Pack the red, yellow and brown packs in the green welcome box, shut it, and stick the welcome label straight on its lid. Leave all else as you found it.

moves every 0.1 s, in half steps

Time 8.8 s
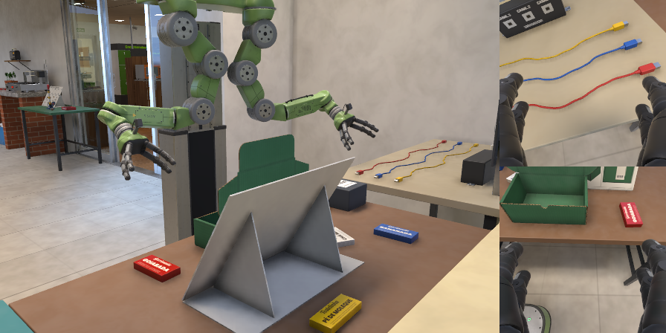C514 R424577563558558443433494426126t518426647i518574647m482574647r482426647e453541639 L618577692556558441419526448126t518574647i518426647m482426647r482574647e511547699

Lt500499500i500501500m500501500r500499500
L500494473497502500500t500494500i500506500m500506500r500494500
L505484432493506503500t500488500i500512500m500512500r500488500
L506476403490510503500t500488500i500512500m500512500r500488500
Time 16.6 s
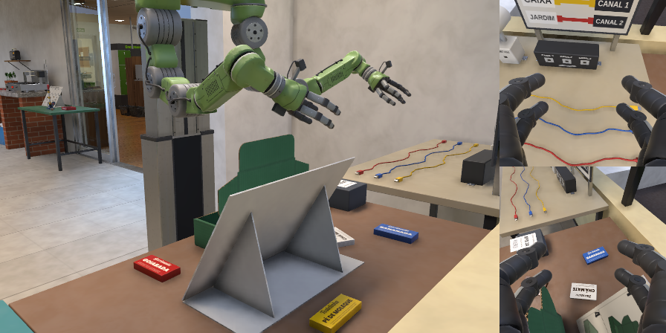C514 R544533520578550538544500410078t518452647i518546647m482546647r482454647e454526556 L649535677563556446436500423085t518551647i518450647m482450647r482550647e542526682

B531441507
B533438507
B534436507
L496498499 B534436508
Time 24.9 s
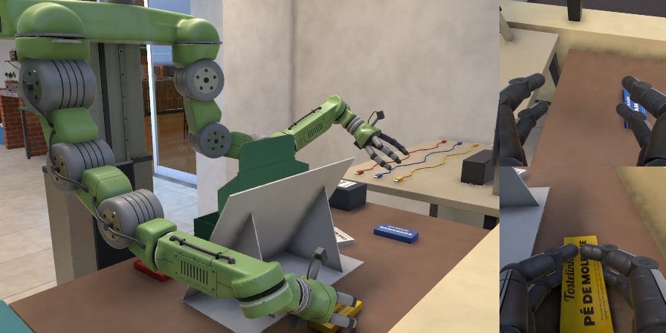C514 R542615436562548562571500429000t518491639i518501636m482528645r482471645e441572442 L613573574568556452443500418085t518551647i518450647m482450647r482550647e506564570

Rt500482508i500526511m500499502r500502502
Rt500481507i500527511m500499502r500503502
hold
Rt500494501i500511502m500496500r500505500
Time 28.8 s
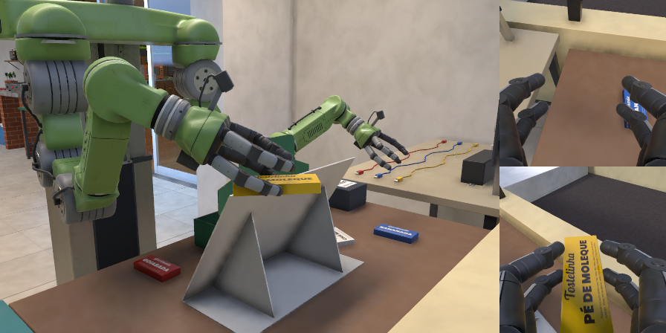C514 R509537394589546495494501400038t518473646i518527646m482529647r482471647e420561444 L613573574568556453443500418085t518551647i518450647m482450647r482550647e506564570

Rm500479494 B495503499
Rr500522494 B494503499
Rm500478494 B493504500
B492505500
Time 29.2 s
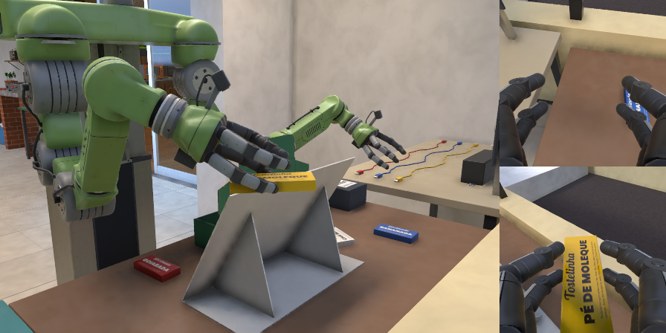C514 R507537398589545495494500400038t518473646i518527646m482529647r482471647e419561447 L612573577568556452443500418085t518551647i518450647m482450647r482550647e505564573

Rr500523493 B492506499
Rm500477493 B492506499
B491505499
Rr500524493 B491505499
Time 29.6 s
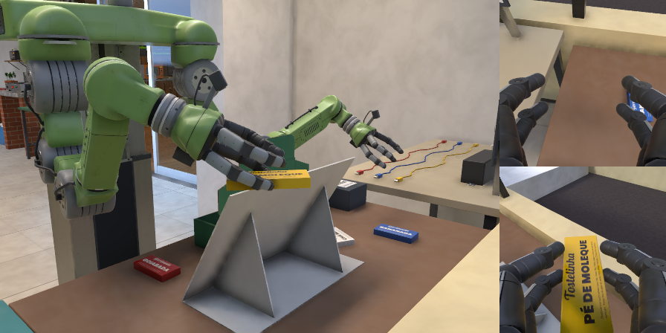C514 R506537401589546494494500400038t518473646i518527646m482529647r482471647e418561451 L611573580568556452442500418085t518551647i518450647m482450647r482550647e504564577

Rm500476493 B492505500
Rr500525493 B492505500
B493505499
Rm500475492r500525492 B494504499
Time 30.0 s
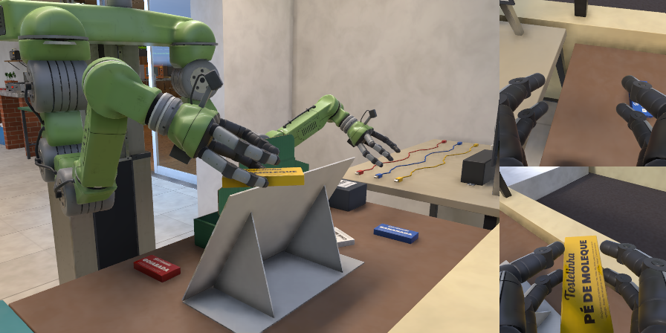C514 R504537405589545494493500400038t518473646i518527646m482529647r482471647e416561454 L610573584568556452442500418085t518551647i518450647m482450647r482550647e503564580

B495503500
Rr500526492 B496502500
Rm500474492
hold
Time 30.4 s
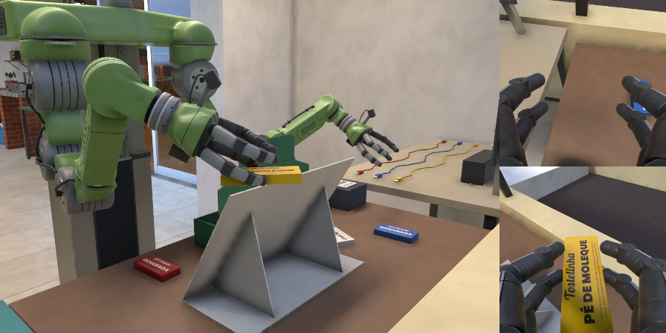C514 R504537406589545494493500400038t518473646i518527646m482529647r482471647e416561456 L609573585568556452442500418085t518551647i518450647m482450647r482550647e502564582

Rr500527491 B499501500
Rm500473492 B498502500
B496503500
R496496504 B495503500
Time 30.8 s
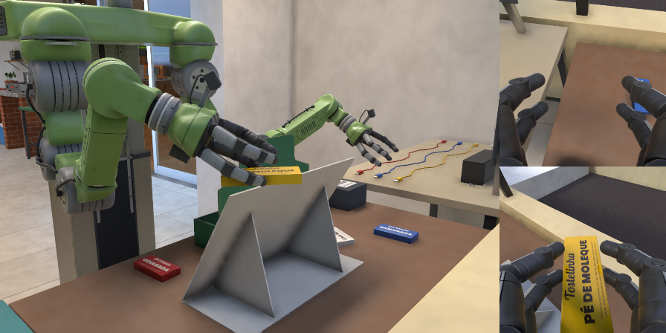C514 R504537407589546494493500400038t518473646i518527646m482529647r482471647e415561457 L609573586568556452442500418085t518551647i518450647m482450647r482550647e502564583

Rm500472491r500528490 B494504499
B493504499
Rr500529490 B492505499
B492505500
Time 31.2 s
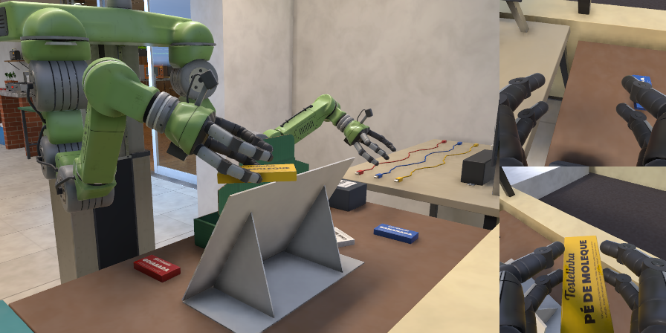C514 R502537411589545494493500400038t518473646i518527646m482529647r482471647e414561461 L608573589567556452442500418085t518551647i518450647m482450647r482550647e501564586

Rm500471490 B492506499
B491506499
Rr500530489 B491506499
Rm500470490 B492505500
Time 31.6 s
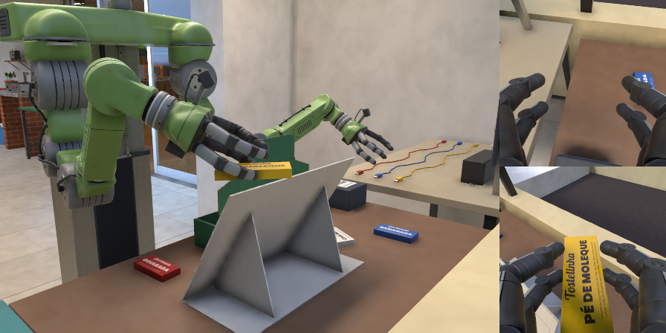C514 R501537415589545494493500400038t518473646i518527646m482529647r482471647e413561465 L607573593567556452442500419085t518551647i518450647m482450647r482550647e500564590

B492505500
Rm500470489 B493504500
Rr500531489 B494504499
Rm500469489 B496503499
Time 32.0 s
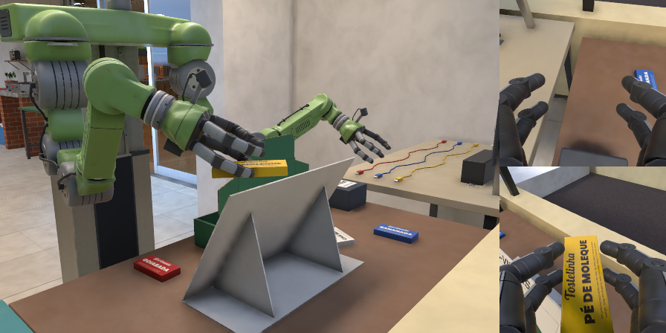C514 R499537418589545494493500400038t518473646i518527646m482529647r482471647e412561468 L606573596567556452442500419085t518551647i518450647m482450647r482550647e499564593

B497502500
Rr500532488 B498501500
hold
Rm500468488 B499501500
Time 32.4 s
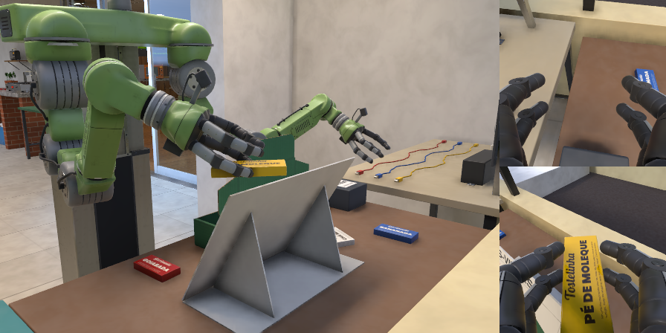C514 R499537419589545494493500400038t518473646i518527646m482529647r482471647e411561469 L606573597567556452442500419085t518551647i518450647m482450647r482550647e499564594

B498501500
Rr500533488 B496502500
Rr500533487 B495503499
Rm500467487 B494504499
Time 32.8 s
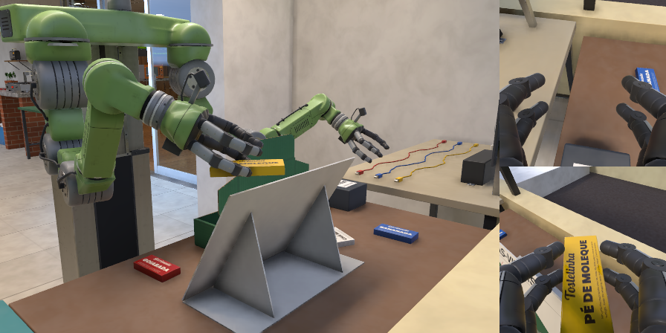C514 R498537420589545494493500400038t518473646i518527646m482529647r482471647e411561471 L605573598567556451442500419085t518551647i518450647m482450647r482550647e498564596

B493505499
Rr500534487 B492505500
B491505500
Rm500466487 B491506500
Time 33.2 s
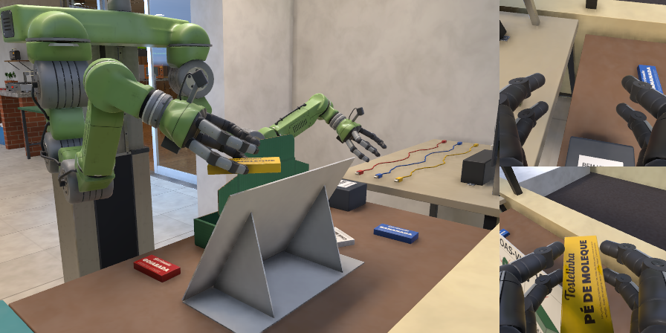C514 R497537424589546494493500400038t518473646i518527646m482529647r482471647e409561474 L604573602567556451442500419085t518551647i518450647m482450647r482550647e497564600

Rr500534486 B491506499
B492506499
Rm500466486r500535486 B492505499
Rm500465486 B492505499
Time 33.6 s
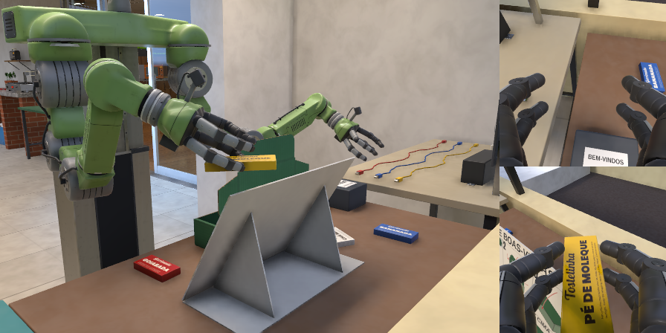C514 R496537428589546493492500400038t518473646i518527646m482529647r482471647e408561479 L603573606567556451441500419085t518551647i518450647m482450647r482550647e496564604

B493504500
B494504500
Rr500536485 B496503500
Rm500464485 B497502499
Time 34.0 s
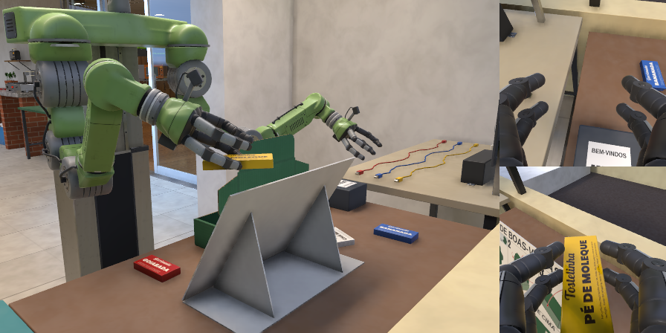C514 R495537431589545493492500400038t518473646i518527646m482529647r482471647e407561482 L602573608567556451441500419085t518551647i518450647m482450647r482550647e495564606

hold
hold
B499501500
B497502500
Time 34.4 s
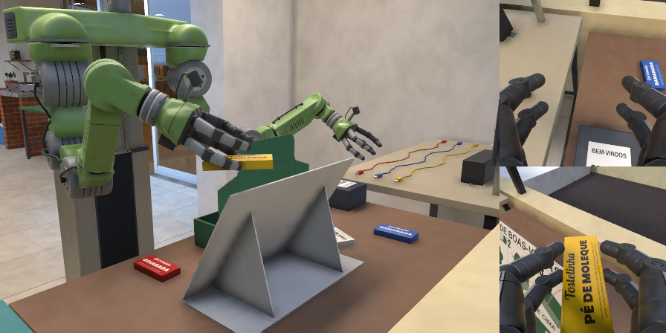C514 R495537431589546493492501400038t518473646i518527646m482529647r482471647e407561482 L602573608567556451441500419085t518551647i518450647m482450647r482550647e495564607

Rm500463484r500537484 B496502500
B495503500
B493504500
Rr500538484 B492505499
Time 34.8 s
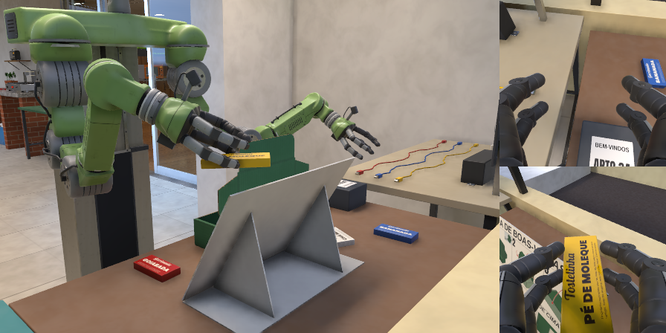C514 R493537434589545493492500400038t518473646i518527646m482529647r482471647e406561485 L601573611567556451441500419085t518551647i518450647m482450647r482550647e494564609

B492505499
Rm500462484 B492505499
B492506500
B491506499
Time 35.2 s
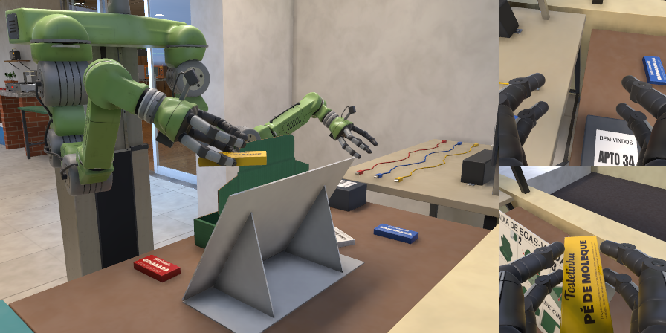C514 R492537438589545493492500400038t518473646i518527646m482529647r482471647e405561489 L600573615567556451441500419085t518551647i518450647m482450647r482550647e493564613

B491506499
B492505499
B493505500
B493504500
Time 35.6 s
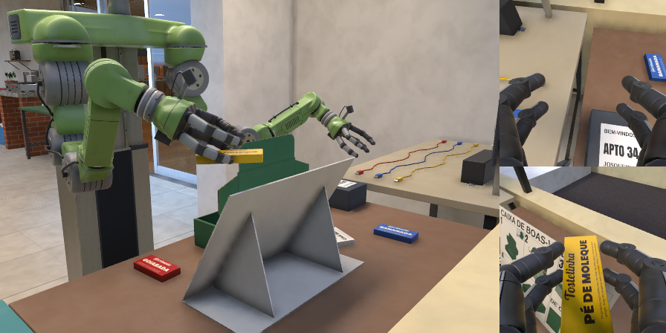C514 R491537442589545493492500400038t518473646i518527646m482529647r482471647e404561493 L599573619567556451441500419085t518551647i518450647m482450647r482550647e492564617

B494503500
B496502499
B497502499
hold
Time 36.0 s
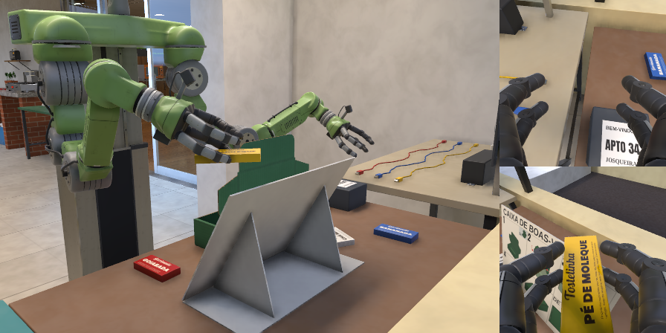C514 R490537443589545493491500400038t518473646i518527646m482529647r482471647e403561495 L599573620567556451441500419085t518551647i518450647m482450647r482550647e492564619

hold
B499501500
B497502500
B496503500
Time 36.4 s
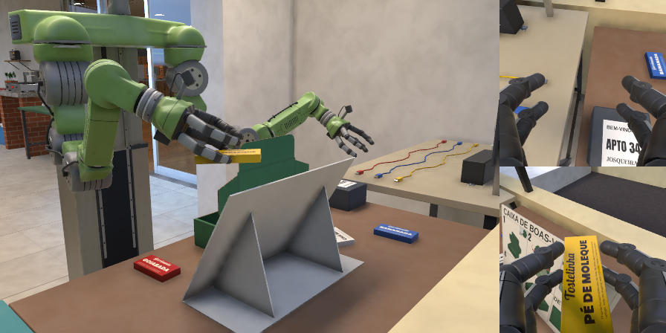C514 R490537444589546493491501400038t518473646i518527646m482529647r482471647e402561496 L599573621567556451441500419085t518551647i518450647m482450647r482550647e492564620

B495503500
B494504500
B492505499
B492505499
